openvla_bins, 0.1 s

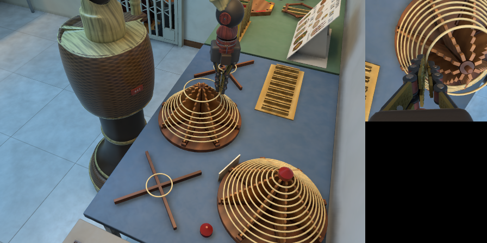R 137 -126 1009, 0 68 73, -100 -1 1, 3. Base. Camera 825, 0 -68 -73

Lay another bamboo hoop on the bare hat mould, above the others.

128 128 128 128 128 128 0 128 128 128
